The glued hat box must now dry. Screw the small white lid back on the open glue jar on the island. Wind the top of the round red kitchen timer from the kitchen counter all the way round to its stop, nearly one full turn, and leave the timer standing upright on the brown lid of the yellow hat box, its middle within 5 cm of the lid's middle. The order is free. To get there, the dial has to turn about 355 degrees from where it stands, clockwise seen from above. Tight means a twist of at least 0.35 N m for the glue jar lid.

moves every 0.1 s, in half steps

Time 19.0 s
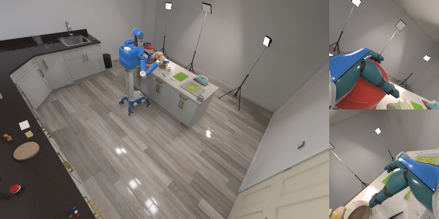C546 R537784823511531594599500489096t515488623i521606624m504606625e449808734 L455786976593518467465511407096t515512623i521394624m504394625e358836924

R498498498 L498498498
B499500502
B496500506
B491500511
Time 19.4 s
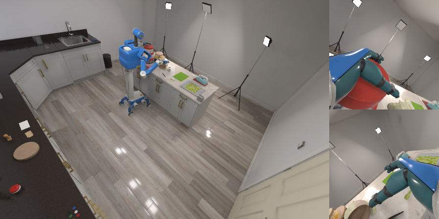C546 R536785824510532594599500490096t515488623i521606624m504606625e449808733 L454786976593518468466511407096t515512623i521394624m504394625e357836923

B486500517
B481501523
R492494497 B476501529
B472500534
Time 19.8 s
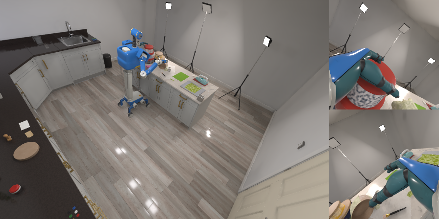C546 R530784829503531595600500497096t515488623i521606624m504606625e449808732 L436786974595518475472511404096t515512623i521394624m504394625e345836916

B467500540
B463500545
B459500551
B455499556
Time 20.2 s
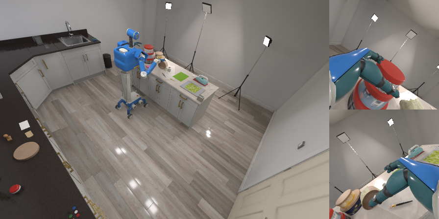C546 R517784837490532594599500510096t515488623i521606624m504606625e451808730 L405786968598518488486511402096t515512623i521394624m504394625e324836898

B452499559
B448499564
L500496496 B445499569
B441498573
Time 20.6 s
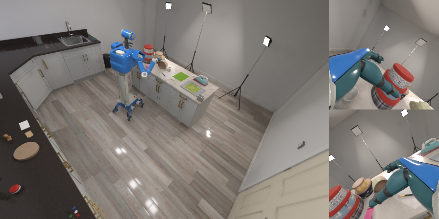C546 R499784844473532591596500529096t515488623i521606624m504606625e454808727 L364786952598518506505511401096t515512623i521394624m504394625e298836870

B439498576
B437498578
B435498581
B432497584
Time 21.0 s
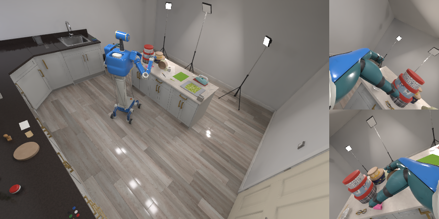C546 R475784849453532582587500550096t515488623i521606624m504606625e458808724 L319786923594518529527511404096t515512623i521394624m504394625e274836828

B430497586
B429497588
B428497589
B427497590
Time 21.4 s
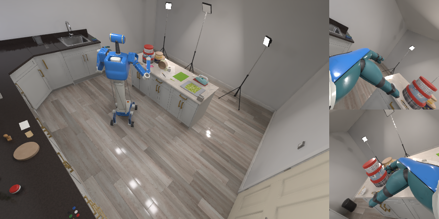C546 R448784846433532568571500570096t515488623i521606624m504606625e463808722 L278786878584518552550511414096t515512623i521394624m504394625e259836777

B427497590
B428497590
B427497590
B427497590
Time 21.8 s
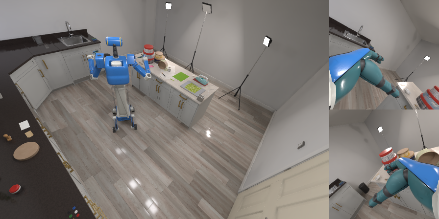C546 R422784838418532548551500586096t515488623i521606624m504606625e469808721 L250787825568518571571511430096t515512623i521394624m504394625e258836722

B428497589
B430497587
R506500501 B431497585
B433497583
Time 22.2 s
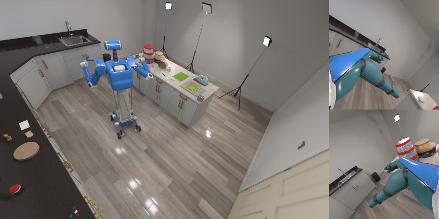C546 R400784823409532527528499596096t515488623i521606624m504606625e474808722 L236786768548518586586511450096t515512623i521394624m504394625e270836669

B436497580
B438498578
B441498573
B443499570
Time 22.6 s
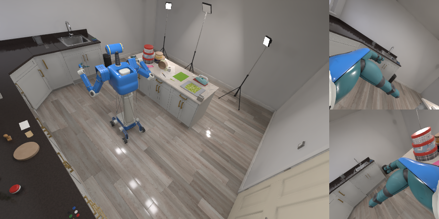C546 R385784806405532506506500600096t515488623i521606624m504606625e479808724 L237786717528518594595511470096t515512623i521394624m504394625e291836627

B446499566
B451499561
B455499557
B458499553
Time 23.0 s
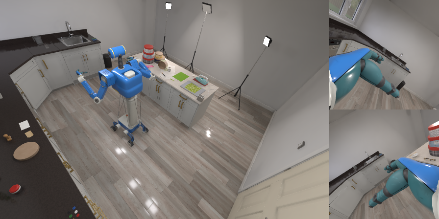C546 R375784790406531489489499599096t515488623i521606624m504606625e482808726 L245786676511518598599511487096t515512623i521394624m504394625e315836597

B461500548
B466500542
B471500536
B475500531
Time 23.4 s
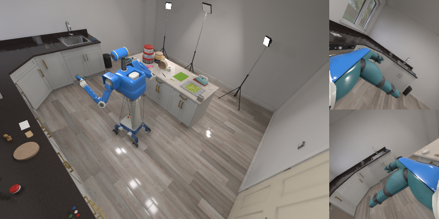C546 R371784779408531478477499597096t515488623i521606624m504606625e484808728 L255786651499518598599511499096t515512623i521394624m504394625e335836579

B480501525
B484501519
B489500513
B494500508
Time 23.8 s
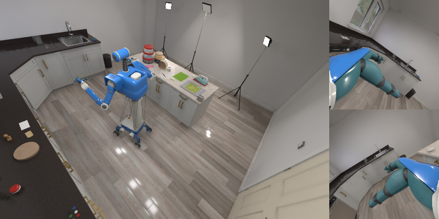C546 R369784774409531474472499596096t515488623i521606624m504606625e485808729 L260786640494518598599511504096t515512623i521394624m504394625e345836571

B499501504
B502504505
B504510510
B505516516
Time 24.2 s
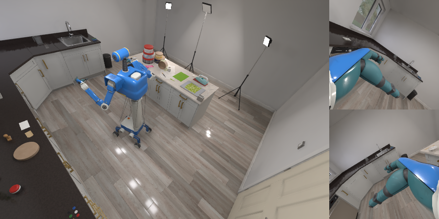C546 R364785773409531471470500595096t515488623i521606624m504606625e483808729 L259786636492519598599511506096t515512623i521394624m504394625e345836568

B507522521
B509528527
B511534534
B512539539
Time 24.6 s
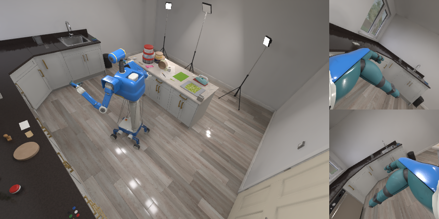C546 R344784758412531464462500592096t515488623i521606624m504606625e468808725 L251786613484518597598511514096t515512623i521394624m504394625e343836554

B513543544
B514549549
B515553554
B516558558
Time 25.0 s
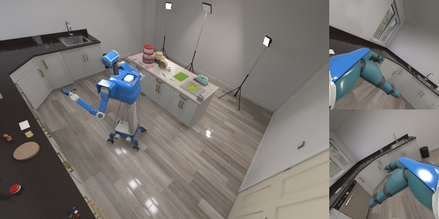C546 R314784731418531451449500586096t515488623i521606624m504606625e442808717 L242786574470518594595511528096t515512623i521394624m504394625e342836531

B517561562
B518564564
B519567568
B519569569
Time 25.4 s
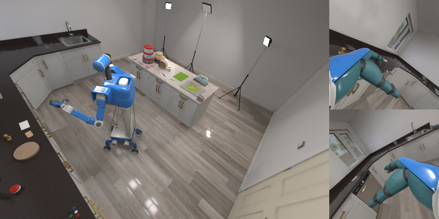C546 R281784689429531437433500575096t515488623i521606624m504606625e410808700 L240786521453518586588511546096t515512623i521394624m504394625e346836499

B520573572
B520574574
B520575575
B520575576
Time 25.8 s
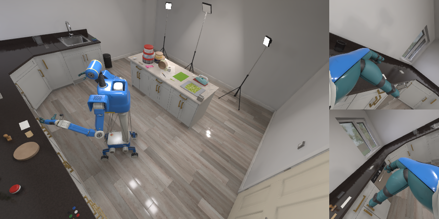C546 R254784635444531423419500559096t515488623i521606624m504606625e378808674 L249786463436518574577511563096t515512623i521394624m504394625e358836464

B520576576
B520575575
B520574574
B519571572
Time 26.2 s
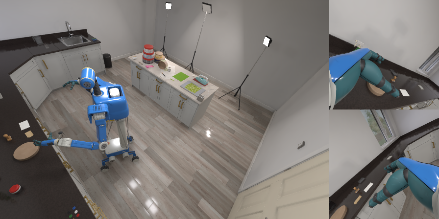C546 R238784576462532413408500540096t515488623i521606624m504606625e352808641 L271786406421518559561511578096t515512623i521394624m504394625e377836431

B519570570
B519567567
B518565565
B517561562
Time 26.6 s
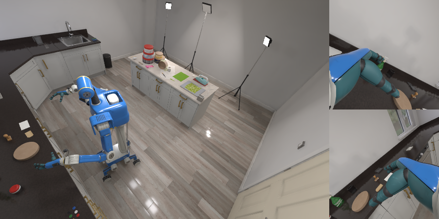C546 R236784521479532407402500522096t515488623i521606624m504606625e334808606 L301786361411518543545511589096t515512623i521394624m504394625e401836406

B516557558
B515553554
B514548549
B513544544
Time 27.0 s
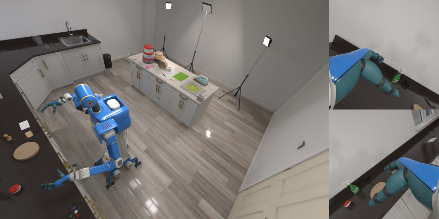C546 R242784479494532405400499507096t515488623i521606624m504606625e326808577 L331786330406518528531511595096t515512623i521394624m504394625e423836389

B512540540
B510534534
B509528529
B507522523
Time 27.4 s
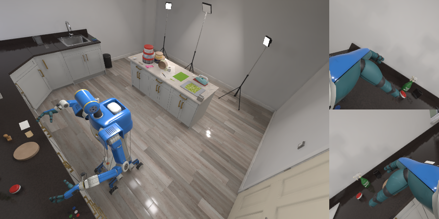C546 R249784452503532405400499497096t515488623i521606624m504606625e322808557 L352787313404518519521510597096t515512623i521394624m504394625e439836380

B506517518
B504511511
B502505505
hold
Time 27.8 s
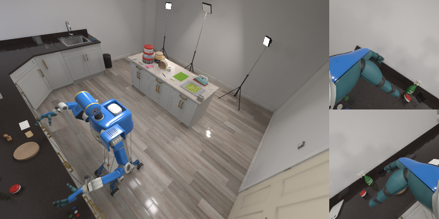C546 R251784445505532405400500494096t515488623i521606624m504606625e322808550 L358787309403518517519511598096t515512623i521394624m504394625e444836377

hold
hold
hold
hold
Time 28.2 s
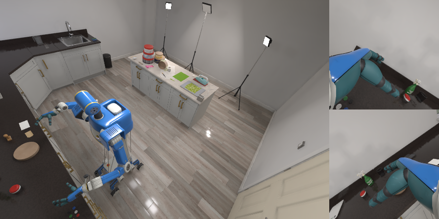C546 R251784446505531405400500494096t515488623i521606624m504606625e322808550 L357786310403518517519511598096t515512623i521394624m504394625e444836378

R501506484m500499500 L502504502496500496500
R499518466500502500500t500501500i500499500 L500508504489500491500t500495501i500503501m500502500
R493534440500504500500t500505501i500497501m500498500 L497516508481500484500t500499500i500501500m500501500
R489546423500504500500t500502500i500499500 L495524510474500478500t500490502i500507502m500505500
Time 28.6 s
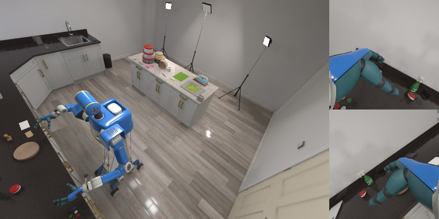C546 R250789438504531405400500496096t515491624i521604625m504605625e318812546 L357789311405527515520518596096t515509624i521397625m504395625e446835378

R486554411500504500500t500499500 L495530510470500477500t500500501i500501500m500503500
R488556409500506500500t500499500 L495528510470502475500t500499500i500502500m500503500
R488554407500506500500 L495528512468502475500t500502500
R490554407500506500500i500499501m500499500 L497528514468500475500t500499500i500501500
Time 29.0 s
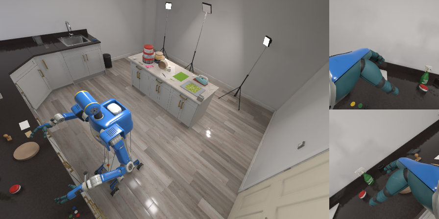C546 R246801419501531405400500499096t515490624i521604624m504604625e311825529 L355796313411545507525535590093t515508624i521400625m504399625e450834378

R490554409500506500500 L497530514470500477500i500501500m500502500
R490554411t500501500m500498500 L495528514470500475500m500501500
R488554411500504500500m500499500 L495528512470502475500t500495501i500505501m500503500
R488554409500506500500i500499500m500499500 L493528515468502475500t500498500i500502500m500503500
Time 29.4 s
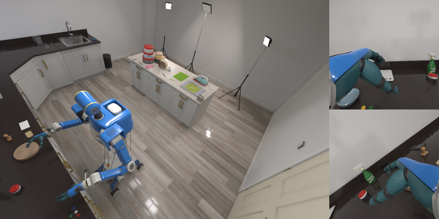C546 R244812401498531405400500502096t515491624i521603625m504603625e310836510 L354803314420561496533548581087t515504625i521403626m504401625e454833380

R490554409500506500500m500499500 L493530515470500475500t500493501i500505501
R490554407500506500500t500501500i500499500 L493530515470500475500t500499499i500501499m500503500
R488554409m500499500e508518413 L493530515470500475500t500494500i500504500m500503500
R488554409500506500500i500499500m500499500e508512413 L493532515468502475500t500501499i500500499
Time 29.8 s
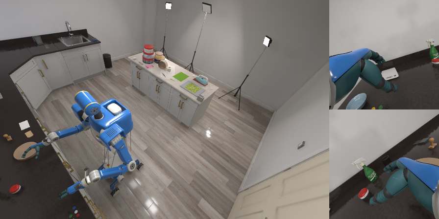C546 R241823382495531405400500505094t515492624i521601625m504602625e312842491 L353810316432571482542558570078t515499625i521406625m504404625e456833381

R486554411500506500500m500499500e507508415 L493530517468502477500
R488556409500506500500t500501501i500499500m500498500e495500422 L493530517468500475500t499500500i500501500
R488556411500506500500m500499500e476492434 L493530517470500475500t499500500i500501500m500502500
R487550417e469486442 L493530515472500476500t500499500
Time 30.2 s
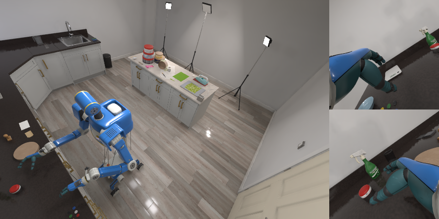C546 R238835363491531405400500509092t515493625i521600625m504600625e311842476 L352817318445576466553563556078t515500624i521407625m504406625e457833384

R488540433500504500500t500501500e472486452 L495524512476500482500
R494526452e479488466 L495516510483500487500
R498514478e486492483 L499506506491500493500
Re493496493
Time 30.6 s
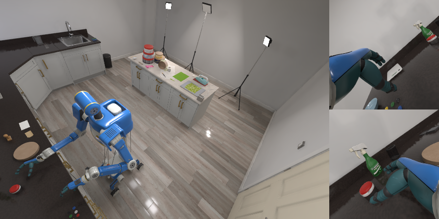C546 R237840354490531405401500511091t515494624i521600625m504600625e306840469 L352820319451577458558564550077t515499624i521407625m504407625e456834386

hold
L500496504
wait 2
R500496502
R500494504 L500496504
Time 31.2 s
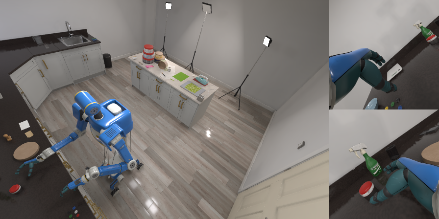C546 R237840354490531405401500511091t515494624i521600625m504600625e306839469 L352820319451577458558564550077t515499624i521407625m504407625e456834386

L500494504
R500496504
hold
hold
R499506488t500503500i500498500m500499500e491496491
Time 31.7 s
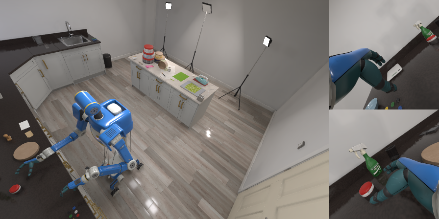C546 R237840355490531405401500511091t515494624i521600625m504600625e306839469 L352820320451577458558564550077t515499624i521407625m504407625e456834386

R497516470t500509501i500494501m500497500e486492477
R495530446500502500500t500505501i500497501m500498500e484484453
R494540430t500513501i500491501m500494500e480476437
R496542426t500502500i500499500m500498500e478470432
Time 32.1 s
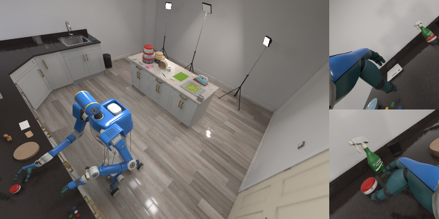C546 R235847343489531406401500511074t515504626i521592627m504596625e303837461 L352820320451577458558564550077t515499624i521407625m504407625e456834386

R494538430t500514500i500491500m500494500e486472429
R495526442t500497499i500500499e498474432
R496518452e507478437
R497510466t500503499i500498500m500496500e506480451
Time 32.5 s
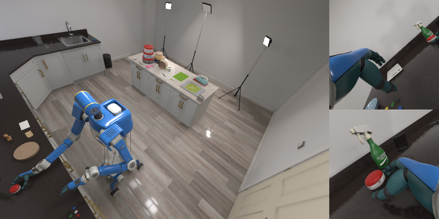C546 R234853331489531406401500511071t515505625i521591626m504591625e302831448 L352820320451577458558564550077t515499624i521407625m504407625e456834386

R498508478t500500499i500497499m500495500
R499502492t500502499m500495500
Rt500503500i500497500m500495500
R500496502t500505500i500494500m500495500
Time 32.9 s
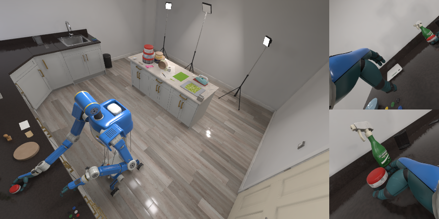C546 R234854329489531406401500511061t516509624i521586625m504585625e303830444 L352820319451577458558564550077t515499624i521407625m504407625e456834386

Rt500505500m500495500
Rt500499500i500495500m499500500
Rt501515499i500491500m500495500
Rt502533494i500481498m500490498
Rt503546487i499473495m501485497
Ri499472494 Le522480476
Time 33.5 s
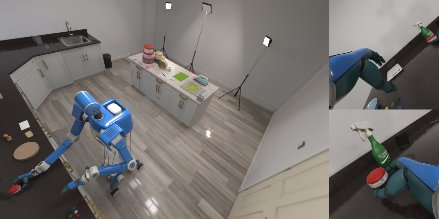C546 R234854329489531406401500511055t515512624i521582626m504583625e303830444 L352820320451577458558564550077t515499624i521407625m504407625e456834386

Rt504545486i499470493m500483496 Le544456454
Le553440439
Le549436440
Le543432440
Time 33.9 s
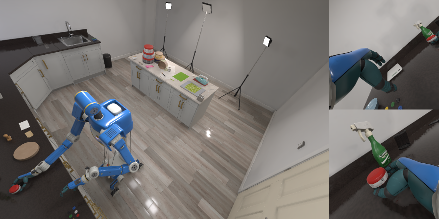C546 R234854329489531406401500511054t515513625i521582625m503583625e303829444 L352820319451577458558564550077t515499624i521407625m504407625e465824376

Le537430441
Le529428443
Le523426444
Le519422446
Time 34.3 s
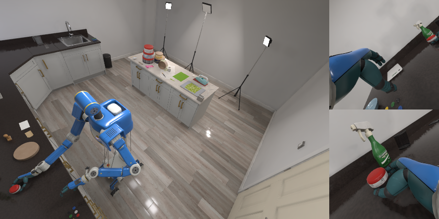C546 R234854329489531406401500511054t515513625i521582625m503583625e303829444 L352820319451576458558564550077t515499624i521407625m504407625e472810365

Le511422447
Le508420449
Le502422454
R500494504 L498496504e494428456
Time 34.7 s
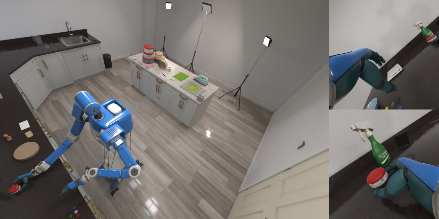C546 R234854329489531406401500511054t515513625i521582625m503583625e303829444 L352820319451576458558564550077t515499624i521407625m504407625e474794355

R500482504 L493494507506492499500e481464466
R502466504 L485490509512480497500e461506469
R517450507 L471482515522464496500e429548466
R537446515e493512533 L462480519528452494500e390574459
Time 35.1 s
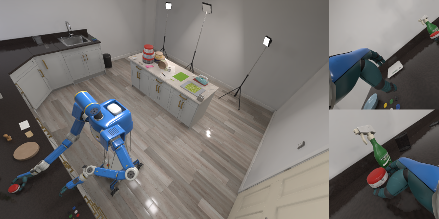C546 R235849329489531406401500512054t515513625i520582625m503583625e301830446 L349819320457580458551560562077t515499624i521407625m504407625e466794349

R570456522e494518549 L456480522531446491500e356580458
R595468528e501524554 L454478524533444491500e334572462
R609480531e507524552 L454478524533444491500
R609480531e518522543 L456478524533446491500e330526479
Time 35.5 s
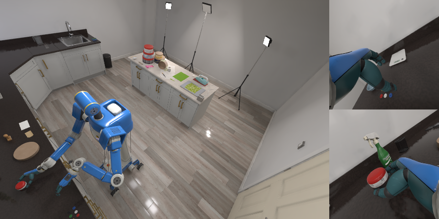C546 R252843334489532406401500512054t515513625i520582625m503583625e302835457 L341816324476591465525540588077t515499624i521407625m504407625e436807342

R588484524e515514529 L464482521528458494500e376458459
R564488517e506506518 L470486519520470494500e423370428
R547490512e499504512 L486488505512474495500e454332428
R547490512e507506509 L492488501512474497500e456356452
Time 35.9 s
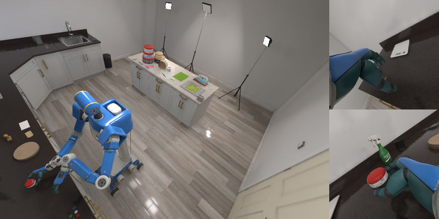C546 R266841337489531406401500512054t515513625i520582625m503583625e304837462 L335814327487596474504527596077t515499624i521407625m504407625e417788331

R549490514e519510508 L488490505516474497500e452390476
R568488518498504500500e537516507 L475484512524464496500e429390488
R588488524500506500500e553520507 L465480515530452493500t500501500i500499500m500499500e412386500
R599488528500510500500e563520505 L458480522532444493500e405402512
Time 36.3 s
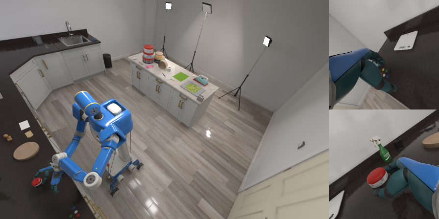C546 R279839340487531406401500514054t515513625i520582625m503583625e310840464 L331812329495599486480513597078t515499624i521407625m504407625e405766328

R597488526500510500500 L456486530528444496500e410424522
R596488524498510500500 L456498544520446498500t500501500e408446530
R598490524500510500500 L455508556510448499500t500501500i500499500m500499500e403464539
R597488526500510500500t503544486m502483496 L453516564504450500500e404476545
